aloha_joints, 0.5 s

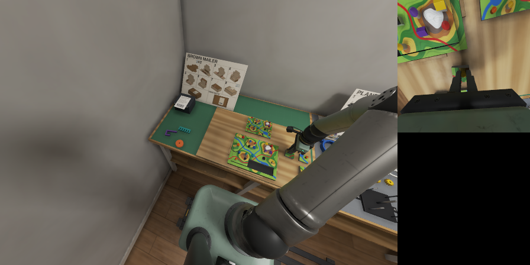R joints 26 38 3 110 -4 32 -103, 487 -188 43, 0 0 -100, 99 -12 0, 12. Torso joints 526. Base. Camera -2 176 724, 51 20 -84, 37 -93 0
[0.448, 0.664, 0.061, 1.922, -0.067, 0.560, -1.795, 0.11, 0.526, 0.000, 0.000, 0.000]

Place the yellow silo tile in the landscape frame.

[0.286, 0.504, -0.091, 2.042, 0.078, 0.599, -1.376, 0.00, 0.526, 0.000, 0.000, 0.000]
